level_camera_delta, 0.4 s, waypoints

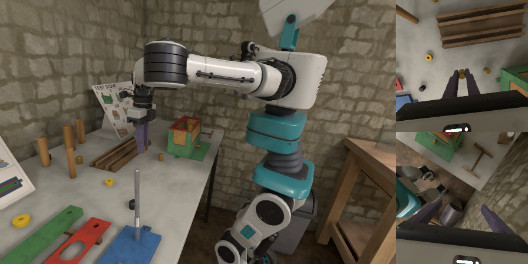R 261 159 1132, 0 100 0, -16 0 99, 122. L -180 335 676, 0 100 0, 24 0 97, 21. Base. Camera 430, 4 34 94, 99 -10 0

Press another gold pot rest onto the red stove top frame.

R500500500 L561434609500500500479 B500500500
